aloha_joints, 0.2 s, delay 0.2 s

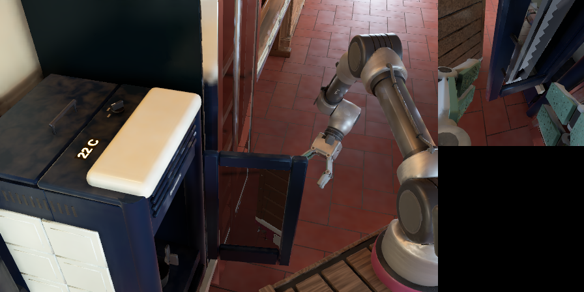R joints 23 69 79 37 79 23, 726 -182 700, -29 77 -57, 94 34 -1, 81. Camera -23 567 1680, 67 -37 -64, -49 -87 0
[0.407, 1.205, 1.387, 0.648, 1.375, 0.402, 0.73]

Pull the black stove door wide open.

[0.414, 1.203, 1.373, 0.641, 1.391, 0.409, 1.00]
